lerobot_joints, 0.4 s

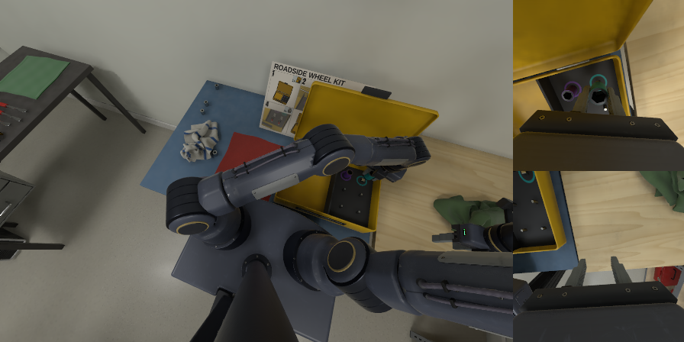R joints 14 7 -43 114 -9 45 -51, 239 -498 212, 0 0 -100, 1 -100 0, 46. L joints -52 91 0 35 -17 66 41, 443 -315 104, 10 -4 -99, -33 -94 0, 31. Torso joints 576. Base. Head 21 67. Camera 27 17 785, 37 14 -92, 35 -94 0
{"right_j1.pos": 14.2, "right_j2.pos": 7.0, "right_j3.pos": -43.1, "right_j4.pos": 113.8, "right_j5.pos": -9.0, "right_j6.pos": 44.6, "right_j7.pos": -51.4, "right_grip.pos": 42, "left_j1.pos": -52.4, "left_j2.pos": 91.4, "left_j3.pos": 0.2, "left_j4.pos": 34.6, "left_j5.pos": -17.1, "left_j6.pos": 65.7, "left_j7.pos": 40.8, "left_grip.pos": 28, "t1.pos": 576.1, "forward.pos": 0.0, "left.pos": 0.0, "turn_left.pos": 0.0, "pan.pos": 20.6, "tilt.pos": 66.9}

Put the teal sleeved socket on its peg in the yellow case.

{"right_j1.pos": 14.1, "right_j2.pos": 7.0, "right_j3.pos": -43.1, "right_j4.pos": 113.8, "right_j5.pos": -9.0, "right_j6.pos": 44.6, "right_j7.pos": -51.4, "right_grip.pos": 42, "left_j1.pos": -52.0, "left_j2.pos": 94.1, "left_j3.pos": -0.1, "left_j4.pos": 34.2, "left_j5.pos": -17.3, "left_j6.pos": 63.3, "left_j7.pos": 41.1, "left_grip.pos": 0, "t1.pos": 576.2, "forward.pos": 0.1, "left.pos": 0.0, "turn_left.pos": 0.0, "pan.pos": 20.6, "tilt.pos": 66.8}
